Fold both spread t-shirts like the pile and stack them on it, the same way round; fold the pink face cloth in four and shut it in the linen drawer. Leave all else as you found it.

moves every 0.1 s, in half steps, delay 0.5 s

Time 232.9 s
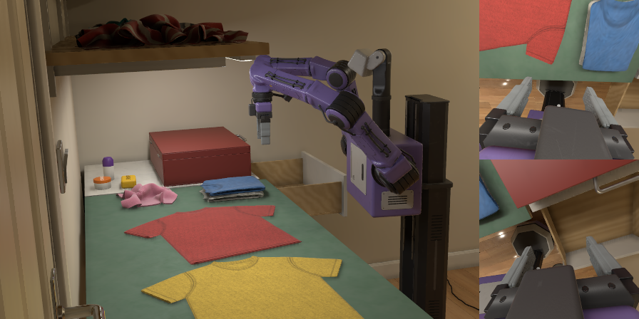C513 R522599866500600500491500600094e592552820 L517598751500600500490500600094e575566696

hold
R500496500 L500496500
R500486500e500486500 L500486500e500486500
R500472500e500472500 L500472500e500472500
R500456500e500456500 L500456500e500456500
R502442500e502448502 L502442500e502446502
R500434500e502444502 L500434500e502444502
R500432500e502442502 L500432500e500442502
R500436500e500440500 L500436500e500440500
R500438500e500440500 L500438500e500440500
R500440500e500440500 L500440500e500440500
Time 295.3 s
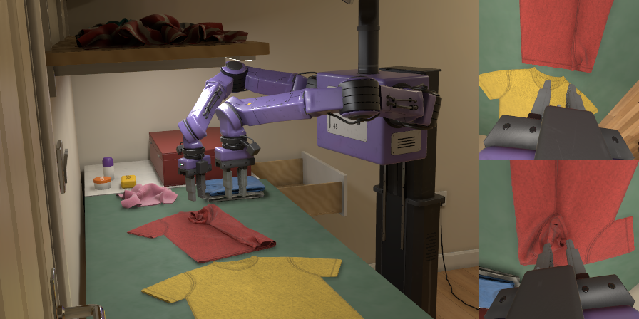C513 R462635707501600501429501430027e493547777 L494613643499600500591501541029e569545606

hold
R495508505500500500503
R492516511500502500505
R492524513
R495528509
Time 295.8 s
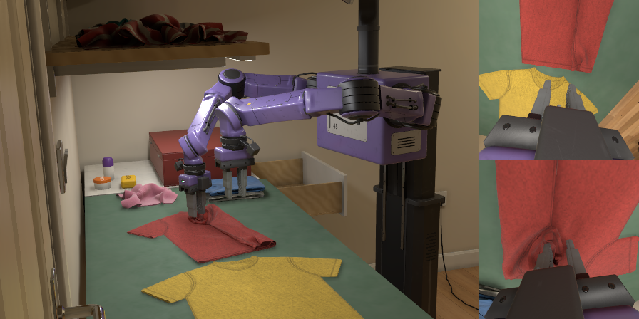C513 R462645703500600500434500425027e491552772 L494613644499600500591501541029e569546606

R497532506
R500530502
R500522502
hold
hold
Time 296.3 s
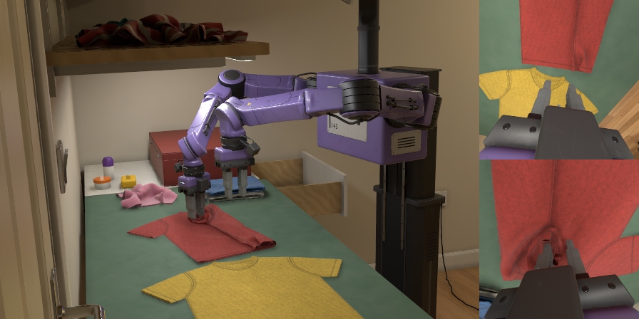C513 R461647704500600500433500425027e491553773 L494613644499600500591501541029e569546606

R500502500500500500492
hold
R500500500500500500492
hold
R500500500500500500492
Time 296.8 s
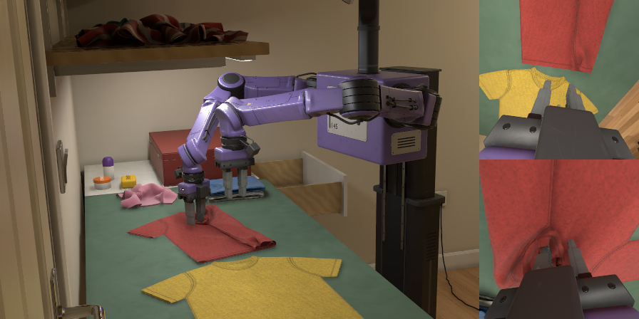C513 R461652705500600500433500426032e491555772 L494613643499600500591501541029e569546606

hold
R500502500500500500495
hold
hold
hold
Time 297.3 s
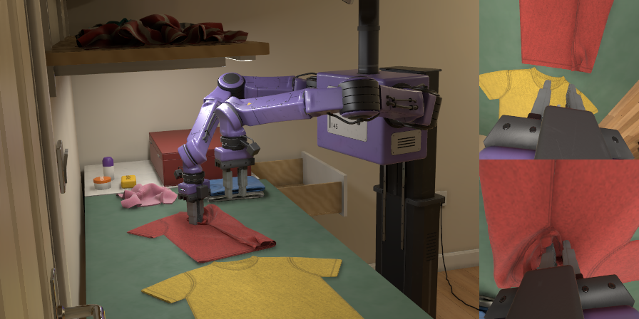C513 R461652705500600500433500426007e491555772 L494613644499600500591501541029e569546606

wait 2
R502476500500506500500
R504450503500510500500
R509426507500514502500e508460531
R514414512500518500500
R524412515500522500500
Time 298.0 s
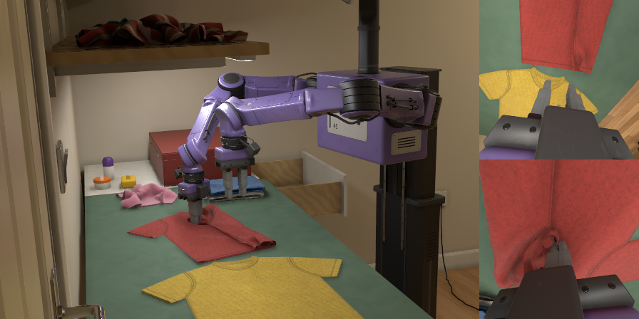C513 R461652705500600500433500425003e491555772 L494613644499600500591501541029e569546606

R533412521500526500500
R549416527500528500500
R564422533500532498500
R576436537500534498500e527458556
R581454540502534498500e527468556
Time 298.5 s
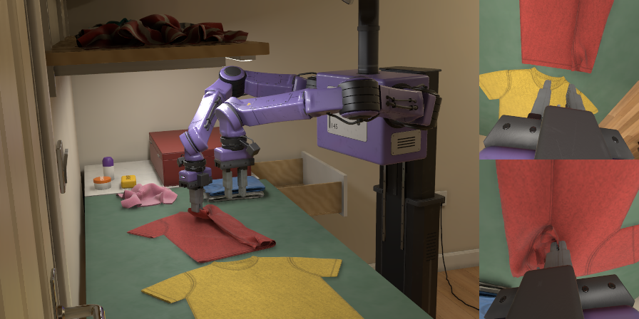C513 R463639707499600500426499432003e493548777 L494613644499600500591501541029e569546606

R583472540502532498500
R584486538502530498500
R582494538500528498500
R578496535500526498500
R557498526500520498500
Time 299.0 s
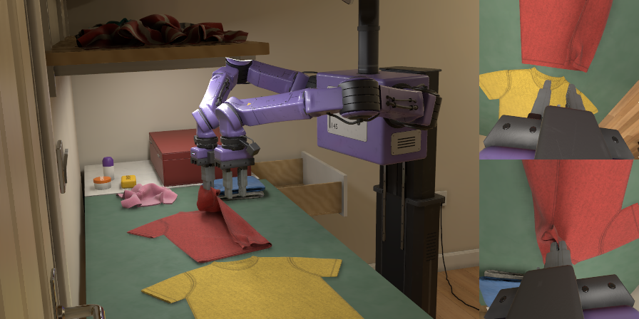C513 R473625712499600499415499447003e497539785 L494613644500600500591500541029e569546606

hold
hold
hold
hold
hold
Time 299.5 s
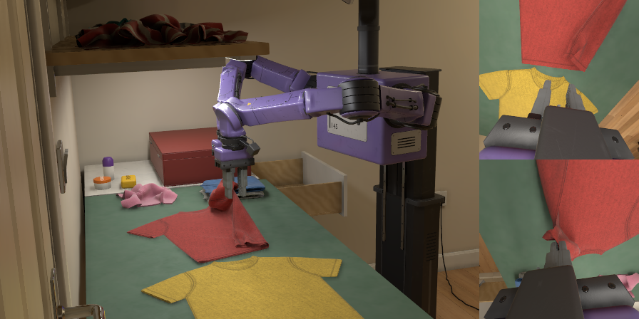C513 R489622719499600499406499465003e502535795 L494613644500600500591500541029e569546606

hold
hold
hold
hold
L502520512500506500500
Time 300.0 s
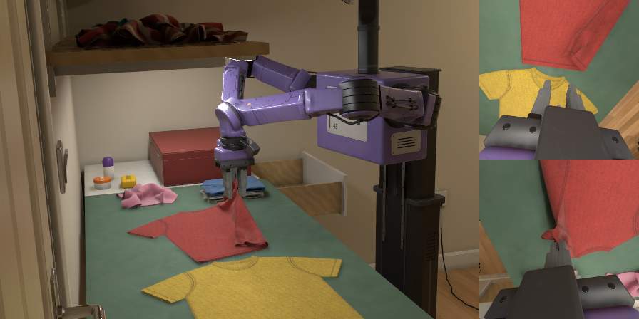C513 R492622720500600500405500468003e503534797 L494613643499600500591501541029e569546606

L505540525500514500500
L507562535500522498500
L509572538500526500500
L509580538500526500500e483548508
Re499504504 L507582535500528500500
L508586531500528500500
L505588525500528500500
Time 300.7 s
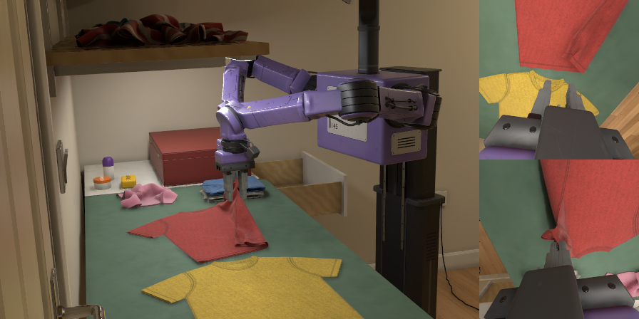C513 R492622720500600500405500468003e503534797 L494617646500600500593500537029e568547607

L503588521500524500500
L504586515500520500500
L503582510500514500500e492550511
L503574506502510502500
L501552504
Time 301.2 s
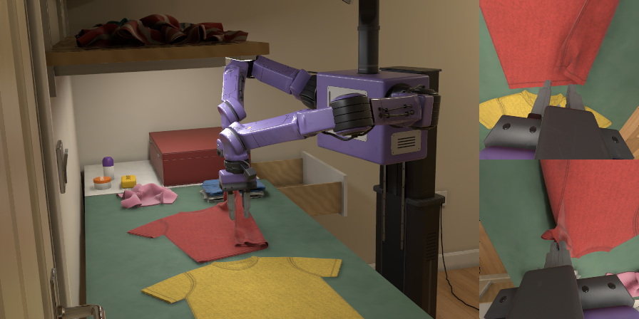C513 R492622720500600500405500468003e503535797 L496633653500600500598500519029e564555609

hold
hold
L500502500500500500490
L500502500500500500490
hold
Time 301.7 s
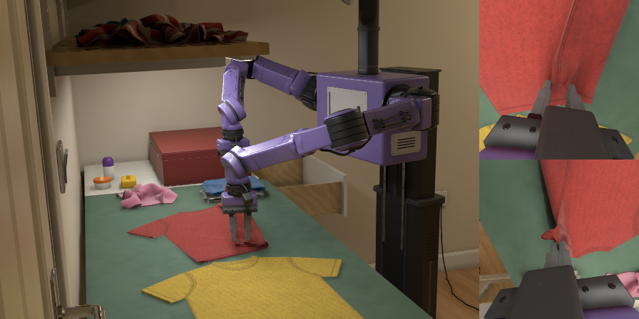C513 R492623720500600500405500468003e503535797 L496649655501600500600499508029e562565612

hold
L500500500500500500492
hold
L500500500500500500495
hold
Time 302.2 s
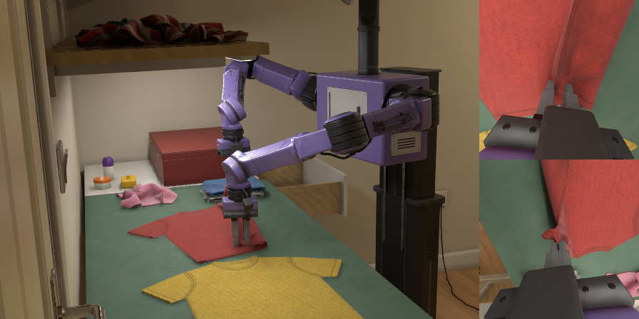C513 R492622720500600500405500468003e503535797 L496652656500600501600500507019e562567612

L500500500500500500495
hold
hold
hold
hold
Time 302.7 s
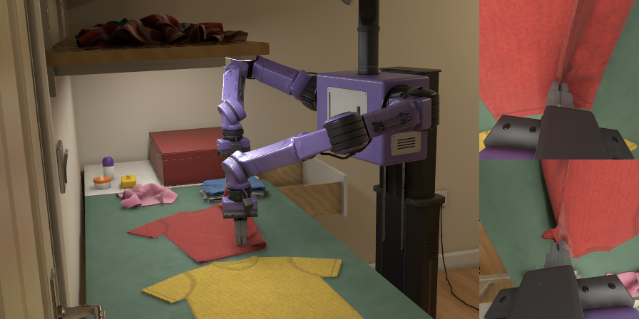C513 R492622720500600500405500468003e503535797 L496652656500600501600500507004e562567612

hold
R511502506500506500500 L508484497498496500500
R521502509500510500500 L517466496498492500500
R530504514500516500500 L525452495498490500500
R536508517500518500500 L533450498500488500500
R540514520500518500500 L538454501500486500500e524468473
R544520520500520500500 L544462504500484500500e524470475
R548526521502520500500 L552468507500482500500e528474472
R550530521500522500500e503506510 L561474511500482498500
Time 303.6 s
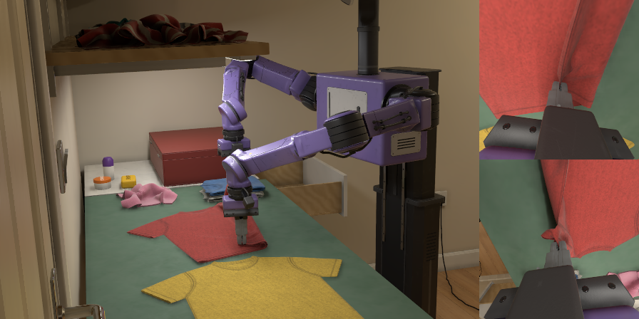C513 R493623721500600500405500470003e503535798 L497650655500600500600500509002e562565611

R552534519500522500500e499512508 L569478514500480498500
R550538519500522500500 L572484516500480498500
R548542519500520500500 L572492518500482500500
R546544518500520500500 L570502518500482498500
R544546516500520500500 L568512518500484498500
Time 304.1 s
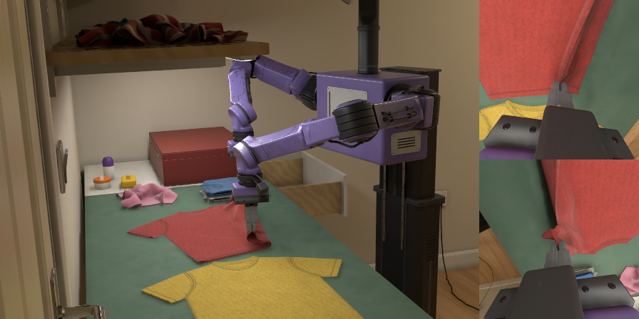C513 R501626725500600500402500482003e504535800 L505641655499600500598501518002e567558606

R541546514500520500500 L568520518500486498500
R537548513500518500500 L564528517500488500500e516506486
R533548513500516500500 L561534514500488500500
R531548510498512500500e486528486 L553538513500490500500
R527548510498510500500e486530486 L545540512
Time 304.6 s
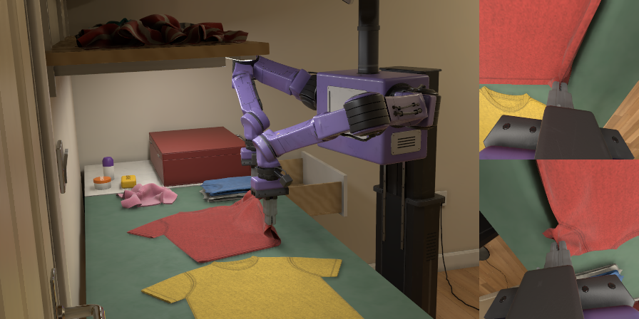C513 R511634729500600500400500498003e503537800 L520639659500600500595501532002e573553601

R523548507498510500500e484528484 L537544509
R519544507500508500500e484528482 L529544506
R514532504e488518486 L522534505
hold
R504506501500502500500
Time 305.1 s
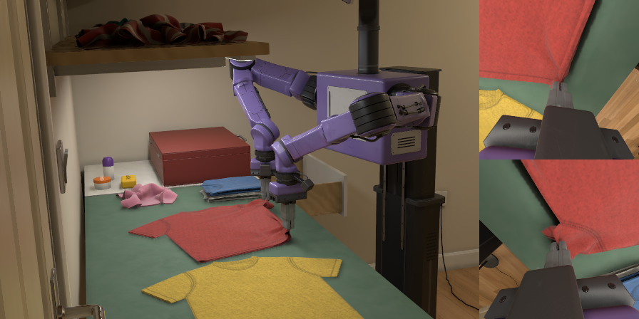C513 R518643731499600501400499509003e501540797 L531644662500600500592500539002e575555599

hold
hold
hold
R500502500500500498515
R500502502500500498533
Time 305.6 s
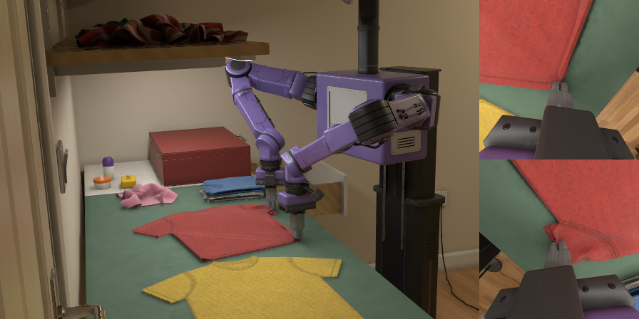C513 R521651732500600500401500513003e498545794 L537651663500600500591500540002e575558599

hold
hold
hold
R498498500500500500504
R494488499500496500500
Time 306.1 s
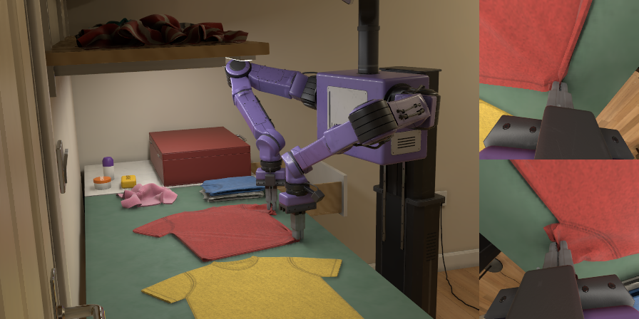C513 R521651732500600500401500514021e498545794 L537651663500600500591500540002e575559599

R488474498500492500500
R482460501500488500500
R475452503500484500500
R469452506500482500500
R467458507500482500500
